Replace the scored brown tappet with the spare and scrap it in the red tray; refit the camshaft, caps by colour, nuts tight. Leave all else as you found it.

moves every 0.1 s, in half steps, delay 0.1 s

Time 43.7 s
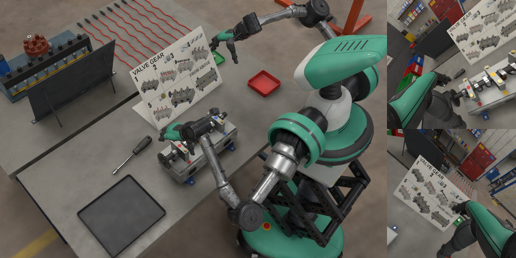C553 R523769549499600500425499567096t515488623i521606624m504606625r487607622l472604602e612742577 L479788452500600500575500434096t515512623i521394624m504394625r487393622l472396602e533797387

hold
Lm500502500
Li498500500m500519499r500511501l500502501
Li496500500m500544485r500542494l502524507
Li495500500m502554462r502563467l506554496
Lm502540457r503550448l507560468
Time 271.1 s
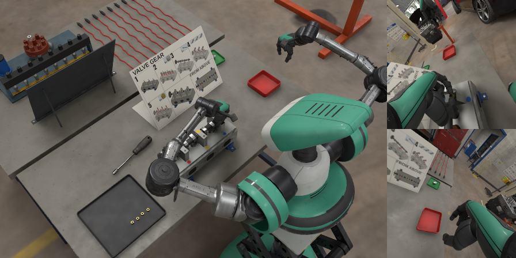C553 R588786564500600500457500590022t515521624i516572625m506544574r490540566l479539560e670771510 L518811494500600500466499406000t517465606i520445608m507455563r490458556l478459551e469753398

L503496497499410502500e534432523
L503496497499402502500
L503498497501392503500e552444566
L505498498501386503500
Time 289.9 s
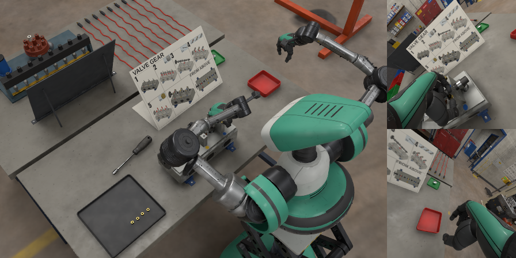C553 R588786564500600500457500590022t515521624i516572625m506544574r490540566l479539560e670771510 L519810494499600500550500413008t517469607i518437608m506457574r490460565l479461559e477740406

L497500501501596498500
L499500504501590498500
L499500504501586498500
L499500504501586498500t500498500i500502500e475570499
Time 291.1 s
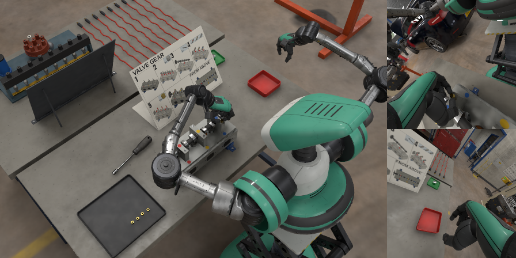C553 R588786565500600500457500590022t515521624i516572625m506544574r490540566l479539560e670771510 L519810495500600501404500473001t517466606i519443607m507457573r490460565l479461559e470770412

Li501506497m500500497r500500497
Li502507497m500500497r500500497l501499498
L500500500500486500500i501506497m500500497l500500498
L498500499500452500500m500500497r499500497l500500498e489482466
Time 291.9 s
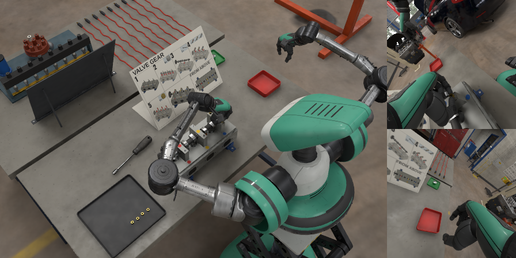C553 R588786564500600500457500590022t515521624i516572625m506544574r490540566l479539560e670771510 L519810494500600500432499426000t517465606i519444608m507457565r490459558l479460553e467763401

L501498498502412501500m500499498
L501500496502412501500
L503498497500414500500m500499499r500499499l500499499
L503498497499412502500e524454533
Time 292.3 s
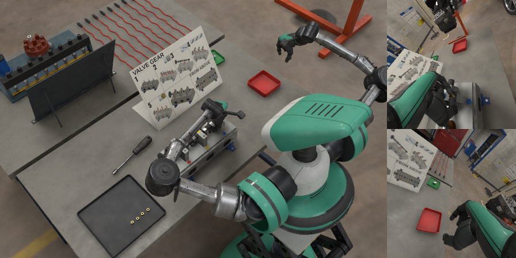C553 R588786564500600500457500590022t515521624i516572625m506544574r490540566l479539560e670771510 L518810494500600500490500400000t517465605i519444608m507456563r490459557l478459551e469753399

L503498497501412503500
L505498498501412503500e538458559
L504498500499412502500
L504498500499412502500t501496499r499499500
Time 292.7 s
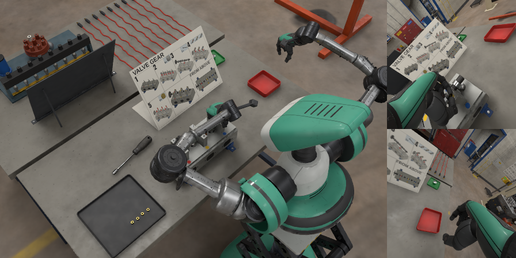C553 R588786564500600500457500590022t515521624i516572625m506544574r490540566l479539560e670771510 L519810494501600500552500415000t517465605i519444608m507455563r490458556l478458551e476745410

L506498500499412502500i501505497e552476573
L506500500499412502500
L506500500499412502500
L506500500499412502500e555500565
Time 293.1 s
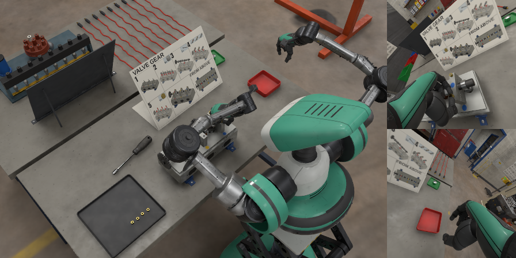C553 R588786564500600500457500590022t515521624i516572625m506544574r490540566l479539560e670771510 L519810493501600501590500456000t517465606i519444608m507455563r490457556l478458551e484742421

L506500500497412501500
L506500500497414501500e555494548
L506500500499414502500e566476540
L504500501499412502500e562480534
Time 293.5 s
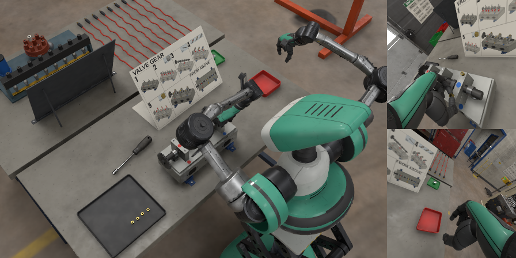C553 R588786564500600500457500591022t515521624i516572625m506544574r490540566l479539560e670771510 L520810493500600500598500519000t517464606i519444608m507455563r490457556l478458551e495742432

L504498501500424500500
L504498501500458500500
hold
L502500501
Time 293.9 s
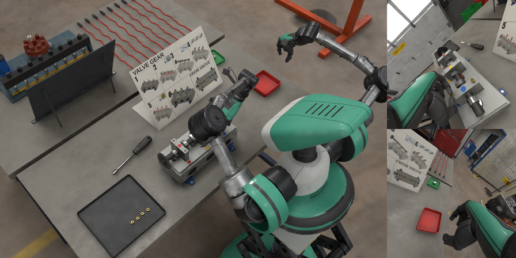C553 R588786564500600500457500590022t515521624i516572625m506544574r490540566l479539560e670771510 L520810493499600500576500564000t518464606i519443608m507455563r490457556l478458551e503740438

hold
hold
L502496501
L502492501
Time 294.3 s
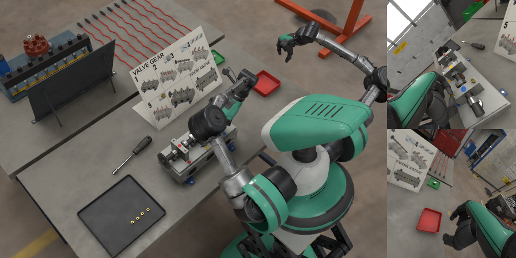C553 R588786564500600500457500590022t515521624i516572625m506544574r490540566l479539560e670771510 L520810493499600500577500564000t518464606i519443608m507455563r490457556l478458551e503740438

L502484501
L500478500
L496472494i501507497e502482488
L486470486500502500500e504466478
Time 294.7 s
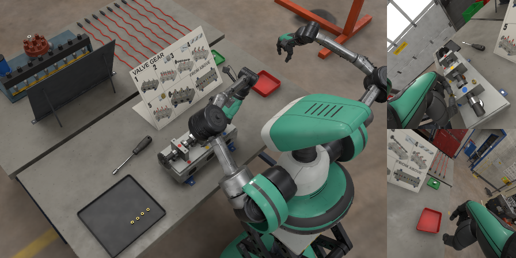C553 R588786564500600500457500591022t515521624i516572625m506544574r490540566l479539560e670771510 L520806493500600500577500564000t518465606i519444608m507455563r490457556l478458551e503738436

L468476467500510500500e495450456
L449484447500520500500e475450435
L435492429498530499500e450464417
L424496423498536499500e437476401
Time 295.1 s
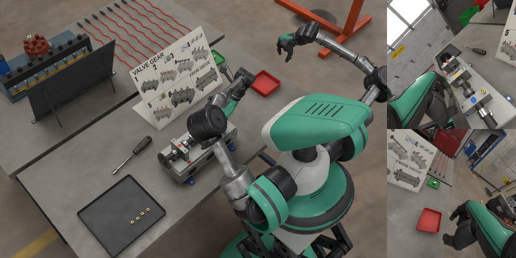C553 R588786564500600500457500590022t515521624i516572625m506544574r490540566l479539560e670771510 L512802485499600500583500556000t518465606i519445608m507455563r490457556l478458551e498729423

L421498419500538500500e436486393
L424498418500540500500e435500384
L426498419498540499500e435518377
L425500421498540499500e442532369
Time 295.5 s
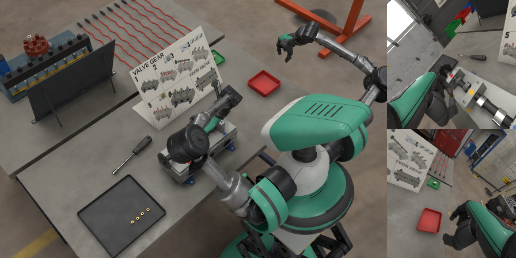C553 R588786564500600500457500590022t515521624i516572625m506544574r490540566l479539560e670771510 L497802470500600501594500533000t518465606i519445608m507455563r490457556l478458551e487727405

L424500423500540500500e445554362
L425500421499540502500e450582355
L425500421499540502500e461614353
L425500421500540500500e483634353
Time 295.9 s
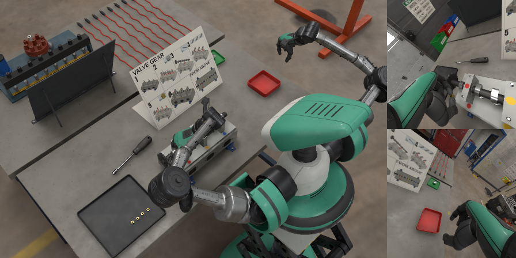C553 R588786564500600500457500590022t515521624i516572625m506544574r490540566l479539560e670771510 L481802453500600500600500503000t518465606i519445608m507455563r490457556l478458551e474739375

L425500421500540500500e509642362
L423502420499540502500
L423508420499540502500
L424514423499540502500
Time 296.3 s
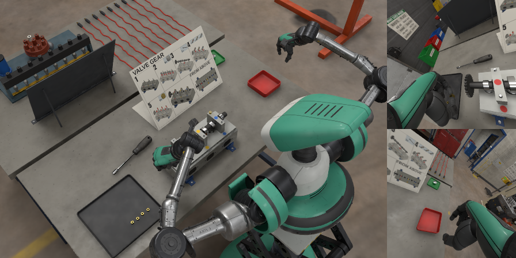C553 R588786564500600500457500590022t515521624i516572625m506544574r490540566l479539560e670771510 L462802434500600500595500470000t518465606i519445608m507455563r490457556l478458551e478776340

L427530426499540502500
L430542429499540502500
L435556433499540502500
L440566439499538502500
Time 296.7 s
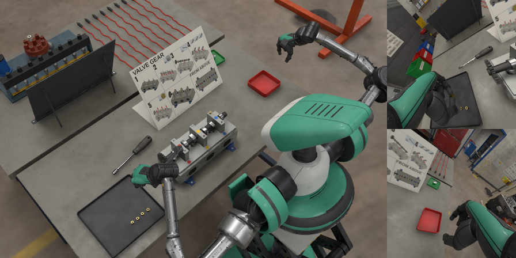C553 R588786564500600500457500590022t515521624i516572625m506544574r490540566l479539560e670771510 L446809418500600500582500443000t518465606i519445608m507455563r490457556l478458551e493794328

L444574443502530501500
L448578446502520501500
L451578448499510502500e531524490
L456576452e524520494
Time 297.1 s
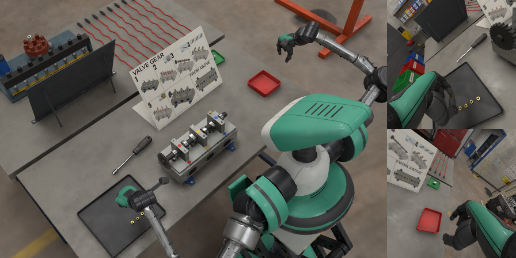C553 R588786564500600500457500590022t515521624i516572625m506544574r490540566l479539560e670771510 L434825406500600500569500428000t518465606i519445608m507455563r490457556l478458551e502800324

L463570461e517512496
L471564470e511510498
L483552483
L493544491
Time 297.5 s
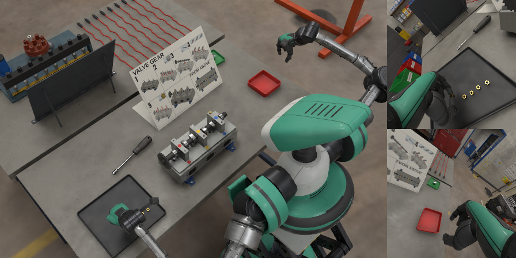C553 R588786564500600500457500590022t515521624i516572625m506544574r490540566l479539560e670771510 L427839398500600500569500428000t518465606i519445608m507455563r490457556l478458551e504802323

L498528495
L500514500
hold
hold
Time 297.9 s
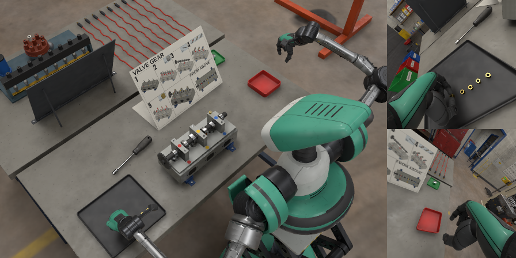C553 R588786564500600500457500590022t515521624i516572625m506544574r490540566l479539560e670771510 L426846397500600500569500428000t518465606i519445608m507455563r490457556l478458551e505802323

hold
L500508500
L500518500
L500518500
L501512498i501504497
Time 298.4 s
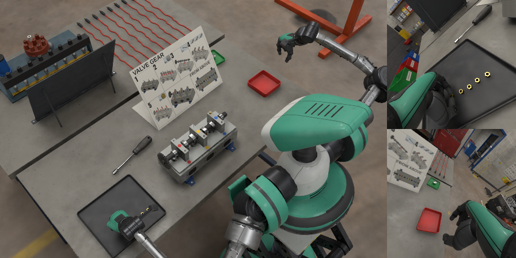C553 R588786564500600500457500590022t515521624i516572625m506544574r490540566l479539560e670771510 L426848397500600500569500428000t518465606i519445608m507455563r490457556l478458551e505802323

L500504500500504500500t500499499i500502499e501508503
L500500500502508501500t500501500i500499500e501506503
L500500500502502501500t500502500i500499500e499502502
L500498500500494500500t500503501i500498500
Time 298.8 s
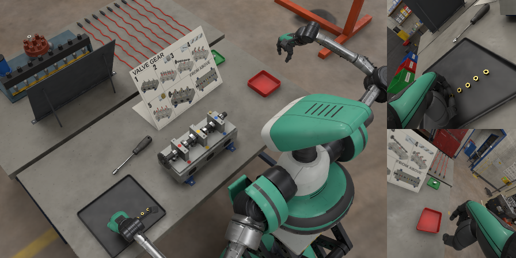C553 R588786564500600500457500590022t515521624i516572625m506544574r490540566l479539560e670771510 L426849397499600500567501426001t518466606i518444608m507455563r490457556l478458551e505803323

Lt500503500i500498500
Lt500504500i499494500m500500502r500501501l500501501
Lt500502500m500501506r500502504
Lt500499500r500501503l501502505
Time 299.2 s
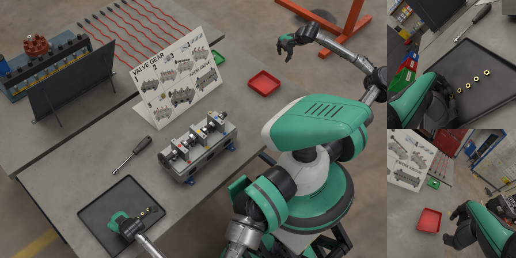C553 R588786564500600500457500590022t515521624i516572625m506544574r490540566l479539560e670771510 L426849397499600500569500427007t518470606i518441608m507455563r490457556l478458551e505803323

L500496500m500500506r500501507l501501503
L500478500t500499500m500500506l501501505
L502456501r500501505l501501504
L510436512r500500502l500501504e493496502
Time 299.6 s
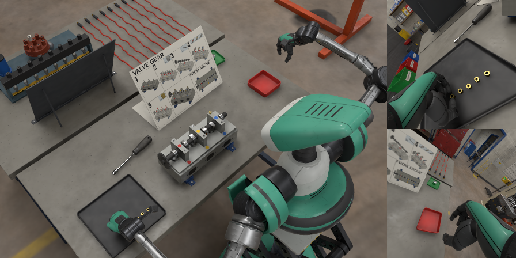C553 R588786564500600500457500590022t515521624i516572625m506544574r490540566l479539560e670771510 L426847397499600500569501427007t518469606i518437608m507456571r490460563l478460556e505803323

L519426524r500500501l500500502e488494504
L528420538e481488506
L536418547500502500500e473482509
L540420553498512499500e465480513
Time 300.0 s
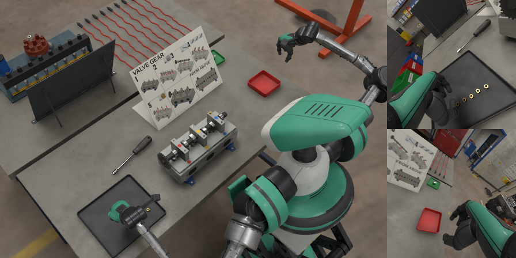C553 R588786564500600500457500590022t515521624i516572625m506544574r490540566l479539560e670771510 L431830404499600500569501427007t518469607i518437608m507457574r490460566l478461559e501800324

L543422557499528497500e460474517
L541424560501546498500e454468521
L543428561501558498500e450462524
L548438567500564500500e448456530
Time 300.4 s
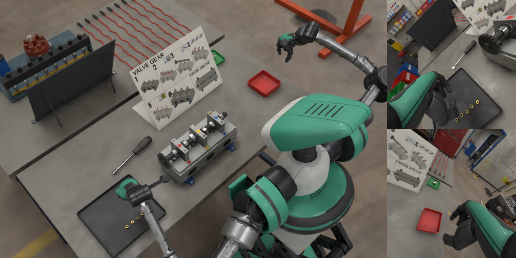C553 R588786564500600500457500590022t515521624i516572625m506544574r490540566l479539560e670771510 L440813416499600500549500413007t518469607i518437608m507457574r490460566l478461559e492793329

L552446573502566501500e449448534
L556460579503566499500e450438537
L560472580501564498500
L561484583501564498500
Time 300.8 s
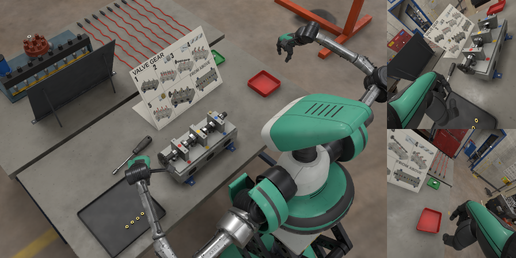C553 R588786564500600500457500590022t515521624i516572625m506544574r490540566l479539560e670771510 L452803432499600500503500400007t518469607i518437608m507457574r490460566l478461559e481780337

L562494585501566498500
L561500587503566499500
L561502587503564499500
L562502585503564499500
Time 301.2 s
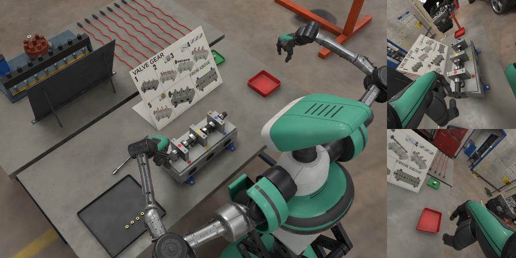C553 R588786564500600500457500590022t515521624i516572625m506544574r490540566l479539560e670771510 L466801450499600500455499411007t518469607i518437608m507457574r490460566l478461559e472764353

L564500586503564499500
L564500586503564499500
L562502585500564500500e488464628
L562502585500564500500e499472634
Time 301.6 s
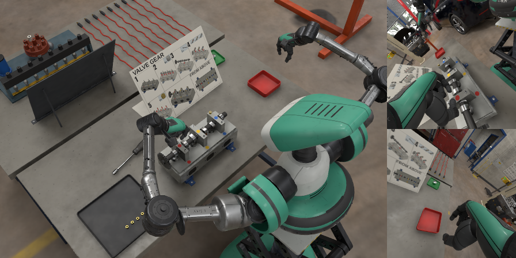C553 R588786564500600500457500591022t515521624i516572625m506544574r490540566l479539560e670771510 L480801468500600500419500441007t518469607i518437608m507457574r490460566l478461559e467755378

L564500586503564499500e509486636
L564500586503564499500e517508637
L563500583502564501500e529518639
L560502578500564500500e545516636
